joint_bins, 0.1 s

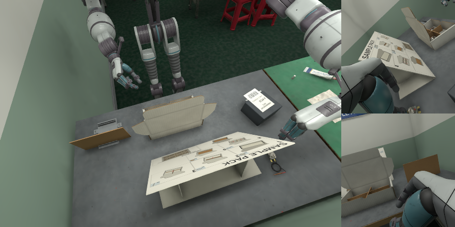R joints -46 15 5 136 28 -16 39, 297 -204 875, 49 60 -63, 85 -49 18, 15, tips 22 34 154, 23 82 155, 9 55 92. L joints 61 37 -45 60 95 -76 -80, 798 292 953, 13 -8 -99, -9 99 -10, 24, tips 21 -27 153, 22 -89 155, 9 -54 92. Torso joints 566. Base. Camera 888 -137 1489, -50 8 -86, 28 96 -8

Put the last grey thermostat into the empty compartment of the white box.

128 128 128 128 128 128 128 31 128 128 128 128 128 128 128 128 128 132 123 125 119 125 125 119 51 128 128 128 128 128 128 128 128 128 128 128 128 128
